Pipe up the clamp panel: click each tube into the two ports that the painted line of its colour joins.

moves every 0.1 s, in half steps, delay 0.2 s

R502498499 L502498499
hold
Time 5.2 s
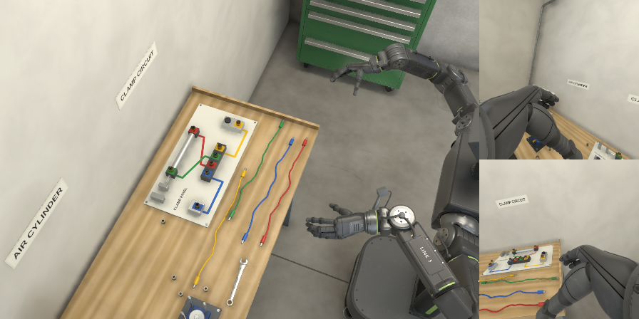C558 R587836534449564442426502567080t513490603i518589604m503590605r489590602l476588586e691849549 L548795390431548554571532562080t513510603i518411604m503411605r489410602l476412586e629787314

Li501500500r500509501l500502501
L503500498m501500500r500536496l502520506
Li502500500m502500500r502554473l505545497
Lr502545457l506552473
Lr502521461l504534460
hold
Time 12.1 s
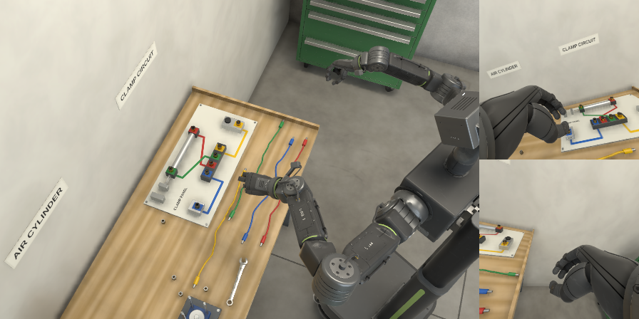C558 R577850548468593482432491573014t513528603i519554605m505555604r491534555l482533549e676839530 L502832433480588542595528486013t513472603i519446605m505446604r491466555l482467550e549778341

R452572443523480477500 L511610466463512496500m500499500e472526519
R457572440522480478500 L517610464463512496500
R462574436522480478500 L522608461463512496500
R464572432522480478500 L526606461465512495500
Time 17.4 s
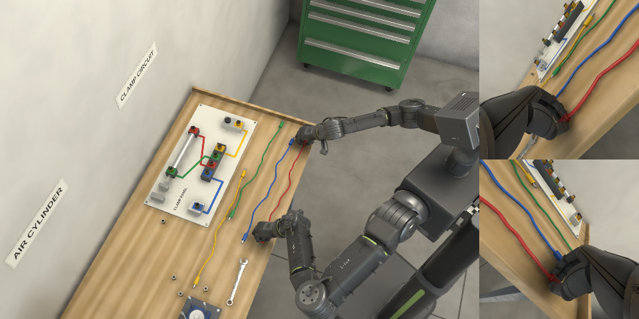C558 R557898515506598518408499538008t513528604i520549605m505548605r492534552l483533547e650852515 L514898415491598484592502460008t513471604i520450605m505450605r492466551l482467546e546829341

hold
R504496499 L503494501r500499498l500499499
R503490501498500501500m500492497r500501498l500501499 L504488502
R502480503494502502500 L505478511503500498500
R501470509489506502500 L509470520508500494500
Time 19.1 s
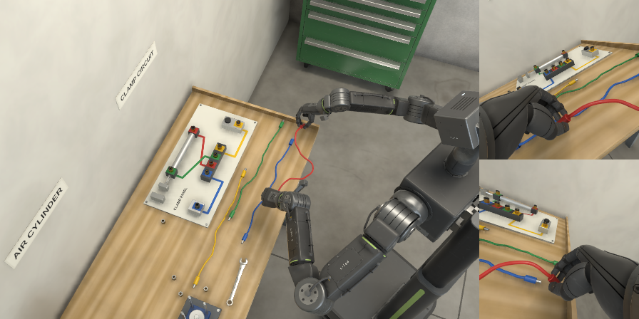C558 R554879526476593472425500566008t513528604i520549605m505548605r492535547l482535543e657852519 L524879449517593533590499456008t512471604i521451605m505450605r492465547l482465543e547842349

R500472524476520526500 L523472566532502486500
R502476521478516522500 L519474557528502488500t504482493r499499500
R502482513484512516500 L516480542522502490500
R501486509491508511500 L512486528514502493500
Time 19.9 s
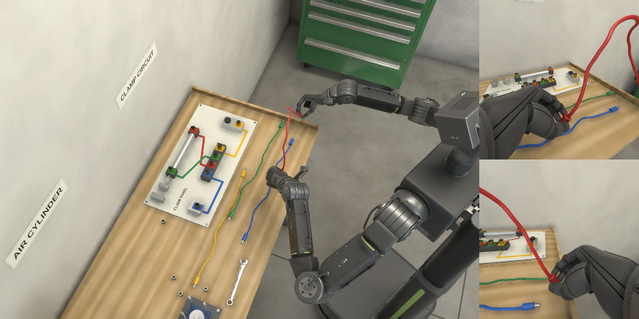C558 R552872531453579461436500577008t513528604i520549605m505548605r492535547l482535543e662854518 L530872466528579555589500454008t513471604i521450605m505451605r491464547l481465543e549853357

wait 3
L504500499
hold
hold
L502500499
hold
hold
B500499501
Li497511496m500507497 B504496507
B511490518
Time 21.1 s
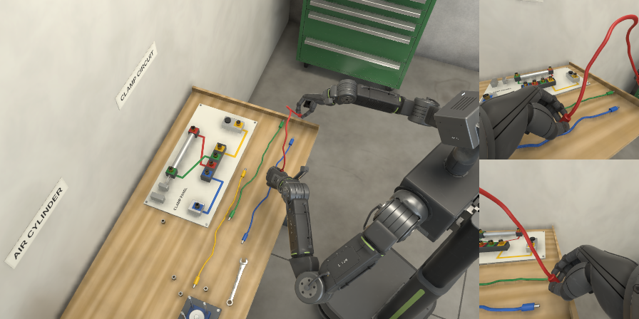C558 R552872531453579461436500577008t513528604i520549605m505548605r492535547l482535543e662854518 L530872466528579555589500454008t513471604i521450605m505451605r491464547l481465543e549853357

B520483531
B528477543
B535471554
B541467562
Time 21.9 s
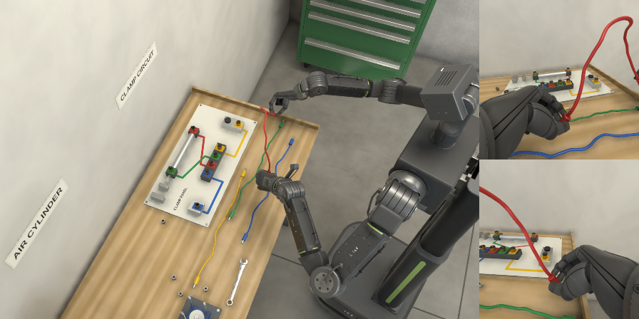C558 R524872533463579451420500560008t513528604i520549605m505548605r492535547l482535543e633854545 L517872464515579560597500477008t513471604i519450606m505451605r491464547l481465543e561853363

B547463571
Rt500517494r499501499 B543466566
B538469559
B532474550
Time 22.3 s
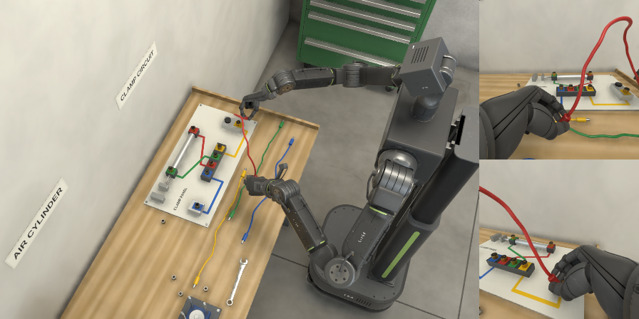C558 R497873528475579444409500540008t513528604i520549605m505548605r492535547l482535543e600854565 L506872460501579561600500499008t513471604i519450606m505451605r491464547l481465543e572853371

B524480539
Lt501482494m500506498 B516486526
B508492513
hold
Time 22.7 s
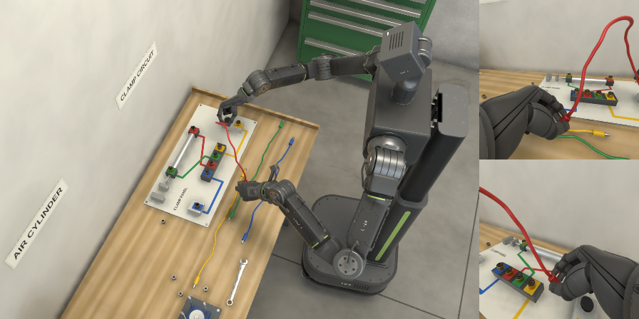C558 R478873520485579440403500525008t512528604i520549605m505549605r491536547l482535543e573854574 L498872454491579561599500516008t513471604i519450606m505451605r491464547l481465543e579853378

hold
hold
hold
hold
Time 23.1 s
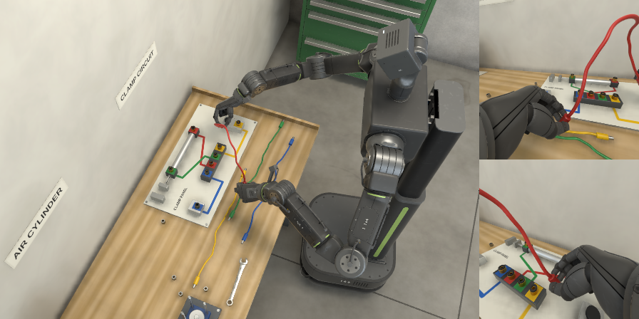C558 R477872519486579440403500523008t512528604i520549605m505549605r491536547l482535543e572854575 L498872454490579561599500517008t513471605i519450605m506451605r491464547l481465543e579853378

hold
hold
hold
hold
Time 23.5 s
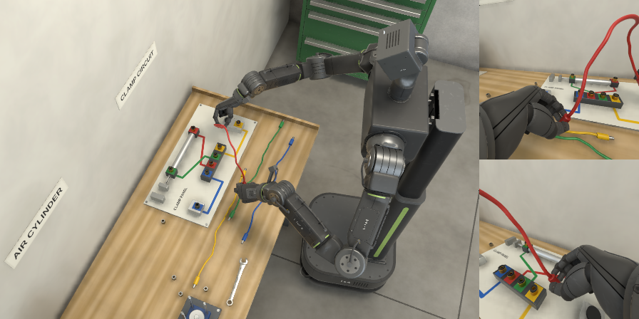C558 R477873519486579440403500523008t512528604i520549605m505549605r491536547l482535543e572854574 L498872454490579561599500517008t513471605i519450605m506451605r491464547l481465543e578853378

Rt502517494
hold
hold
R499498503498502501500 L501498504503498501500
R496498505495504503500 L496498508506498501500
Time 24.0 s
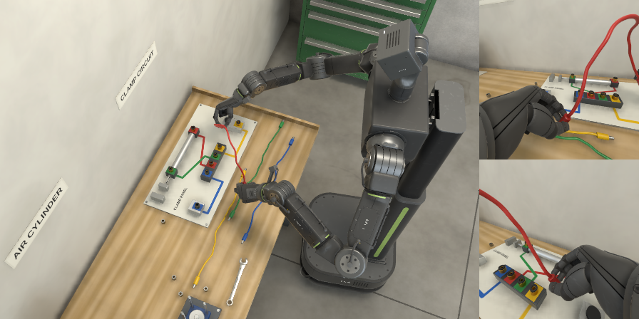C558 R477873519486579440403500523008t513528604i520549605m505549605r491536547l482535543e572854574 L498872454490579561599500517008t513471605i519450605m506451605r491464547l481465543e578853378

R488498508489508505500 L485498517511494505500
R479500512482512509500 L476500528517490508500
R470500516476516511500 L466500539526486509500
R463500517471520515500 L459500547531484510500
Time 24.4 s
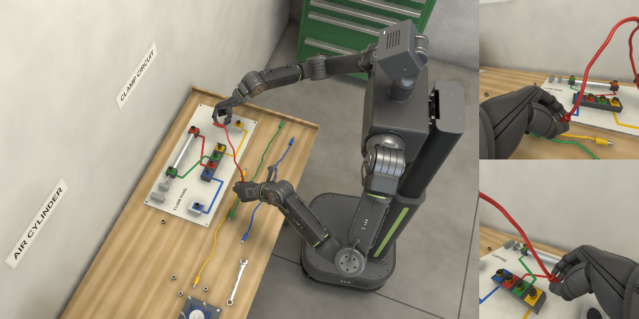C558 R475872520481575436404499528008t513528604i520549605m505549605r491536547l482535543e573855574 L495872456486575565598501520008t513471605i519450605m506451605r491464547l481465543e578857382

R459500518467524515500 L457500551532482512500
R459502518467526515500 L454500553535482513500
R457502519467526515500 L454500553535480513500
R457500519466524518500 L454500553535480513500
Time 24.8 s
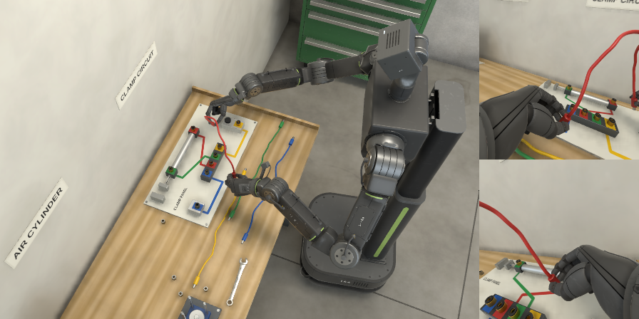C558 R467872523466559427409498541008t513528604i520549605m505549605r491536547l482535543e574859569 L486872466474559576595502530008t513471605i519450605m506451605r491464547l481465543e578867394

R457502519468524517500 L452502554534480511500
R456504517468526517500 L450504555532480512500t503482493i498511496m499507496
R455510516472526516500 L450510555529480512500
R457516515477526516500 L454516553525480512500
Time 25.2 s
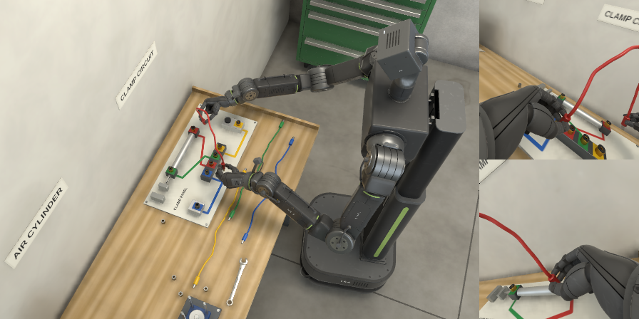C558 R459872526452542423415498552008t513528604i520549605m505549605r491536547l482535543e573861564 L478872474463542583591501540008t513471605i519450605m506451605r491464547l481465543e578874407

R465520512483522511500 L462520547518484509500
R475522510488516508500 L472522538512488507500
R486520504493510504500 L484520523508492504500
R494514502 L494516509
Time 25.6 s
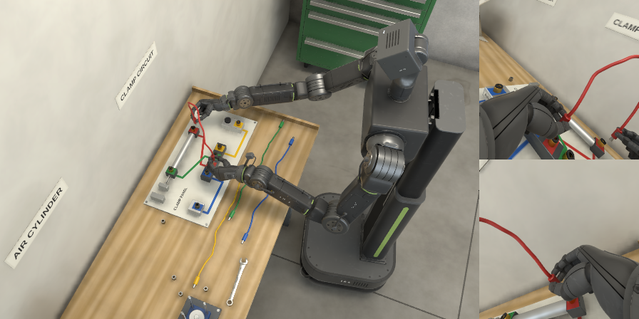C558 R451875528438527426423500564008t513528604i520549605m505549605r491536547l482535543e571862555 L469875483452527583587500550007t513471605i519450606m505451604r491464547l481465543e578879426

R500508500 L499508503
R502502499500502500500 L502504499500498500500
hold
hold
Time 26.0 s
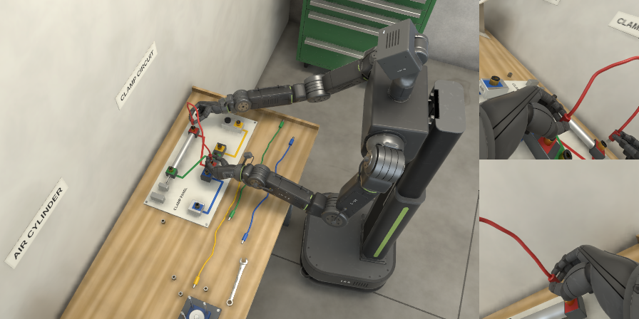C558 R449877529435524428425500567008t513528604i520549605m505549605r491536547l482535543e569861553 L467877485449524583585500552007t513471605i519450606m505451604r491464547l481465543e578880433

hold
hold
Lt501482493i499511496m500506498
R503498498
R505496497
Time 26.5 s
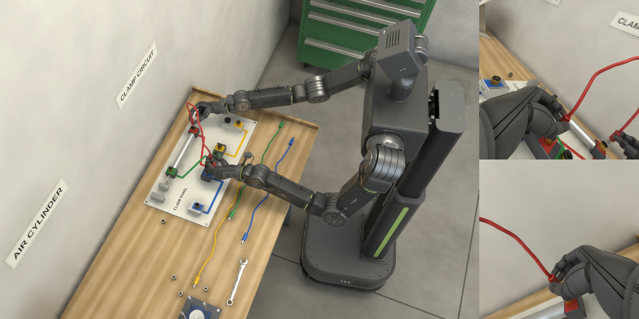C558 R449877529435524428426500567008t513528604i520549605m505549605r491536547l482535543e569862552 L467878485449525582585500553007t513471605i519450606m505451604r491464547l481465543e578880433

hold
hold
hold
hold
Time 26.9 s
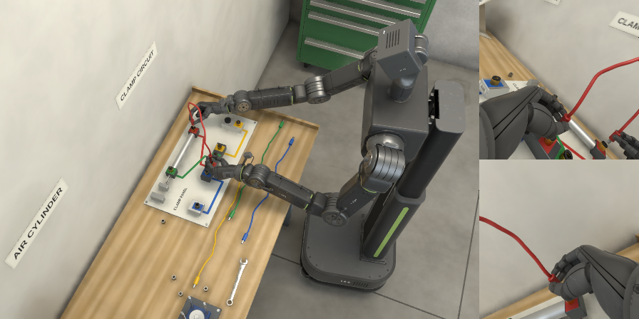C558 R449877529435524428426500567008t513528604i520549605m505549605r491536547l482535543e569862552 L467878485449525582585500553008t513471605i520450606m505450605r491464547l481465543e578880433

R500500500501500502500 L503500501498500497500
R500502500 L503500501494500492500
R500504500502500503500 L504502502492502488500e484494487
R502504499 L503502501493502490500
R503502501 L503500501496500493500e486494486
Le490496492
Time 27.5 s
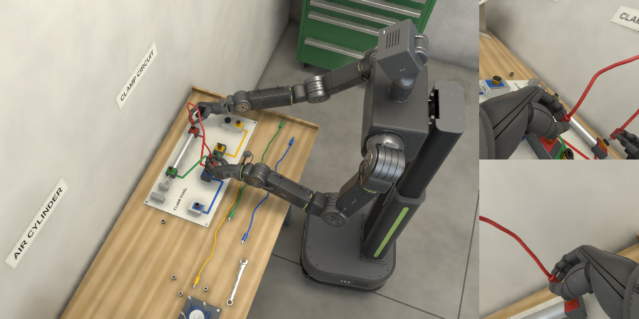C558 R449878529435524428426499567008t513528604i520549605m505549605r491536547l482535543e569861552 L468878486450529582585498553008t513471605i520450606m505450605r491464547l481465543e577880433

L503498501499500498500
hold
hold
R503500498 L500500500
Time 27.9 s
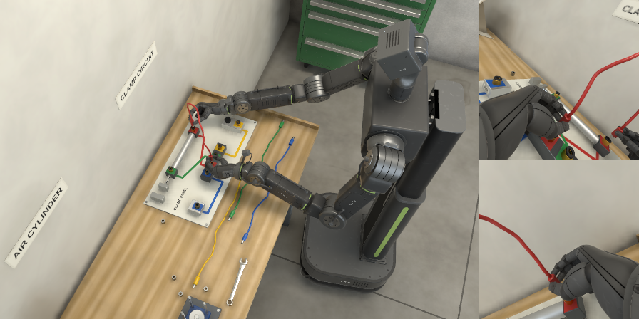C558 R449878529435524428426498567008t513528604i520549605m505549605r491536547l482535543e568861552 L468878486451532581585496553008t513471605i520450606m505450605r491464547l481465543e576879431

L500500500501500497500e491496494
R503502498498500501500 L502502499502500496500e489496488
R505502497 L502504499504500495500e487494485
R503506498 L503508501502500496500e490496485
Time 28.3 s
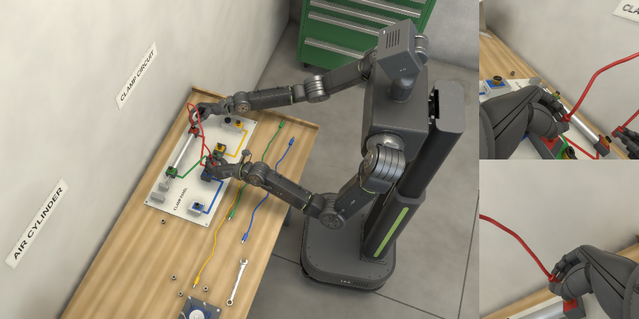C558 R449879529435524428426498567008t513528604i520549605m505549605r491536547l482535543e568861552 L467879486452532581585495552008t513471605i520450606m505450605r491464547l481465543e575879430

R504508499 L503510501e491494487
R503508501 L503508501e492496488
R504506499 L502506499e491496489
hold
